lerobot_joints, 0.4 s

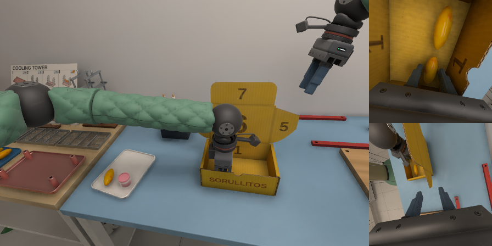R joints 99 47 -94 82 114 -89 -58, 877 -297 1071, -15 30 -94, 99 7 -13, 40. L joints 82 19 -97 96 81 -81 -8, 738 -92 820, 0 0 -100, -100 -7 0, 41. Torso joints 644. Camera 304 -144 1310, 78 30 -55, 30 -95 -9
{"right_j1.pos": 98.7, "right_j2.pos": 46.8, "right_j3.pos": -94.4, "right_j4.pos": 81.7, "right_j5.pos": 114.4, "right_j6.pos": -89.2, "right_j7.pos": -57.7, "right_grip.pos": 37, "left_j1.pos": 82.5, "left_j2.pos": 19.0, "left_j3.pos": -97.4, "left_j4.pos": 95.9, "left_j5.pos": 81.1, "left_j6.pos": -80.9, "left_j7.pos": -7.7, "left_grip.pos": 37, "t1.pos": 643.6}

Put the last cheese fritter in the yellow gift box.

{"right_j1.pos": 98.6, "right_j2.pos": 46.8, "right_j3.pos": -94.4, "right_j4.pos": 81.9, "right_j5.pos": 114.4, "right_j6.pos": -89.1, "right_j7.pos": -57.7, "right_grip.pos": 37, "left_j1.pos": 85.3, "left_j2.pos": 19.7, "left_j3.pos": -95.6, "left_j4.pos": 97.6, "left_j5.pos": 84.0, "left_j6.pos": -83.4, "left_j7.pos": -6.8, "left_grip.pos": 37, "t1.pos": 645.5}
